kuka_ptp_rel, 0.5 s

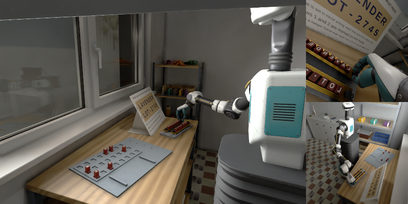R joints 28 51 66 51 -61 -8, 511 -625 51, 0 0 -100, 98 -20 0, 13, tips 15 32 124, 24 59 126, 6 61 125, -10 41 59, -22 41 54. Torso joints 287. Base. Camera 134 749 544, 40 -88 -25, -91 -41 2

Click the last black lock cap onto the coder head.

PTP_REL {A1 0.32, A2 0.10, A3 -0.11, A4 0.05, A5 -0.27, A6 -0.11}
GRIP(15.0)
SET_thumb({thumb_x 0.9, thumb_y -8.0, thumb_z 1.3})
SET_index({index_x 0.9, index_y 6.1, index_z 1.2})
SET_middle({middle_x 0.0, middle_y 5.3, middle_z 1.1})
SET_ring({ring_x 0.1, ring_y -1.3, ring_z 0.3})
